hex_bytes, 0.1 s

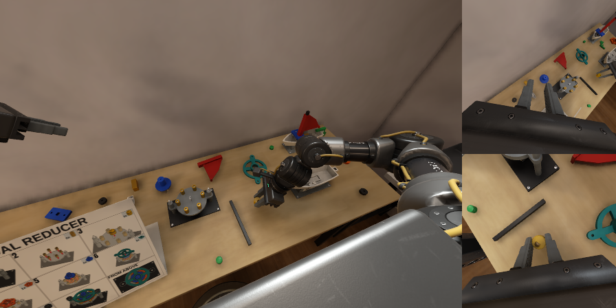R 101 631 326, -42 91 2, 4 0 100, 25. L -429 296 345, 32 77 56, 87 0 -49, 23. Base. Camera 711, 0 75 66, 100 0 0

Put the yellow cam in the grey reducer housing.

8807FB7DB7958018C9FF5800800800800800800CA7800800800
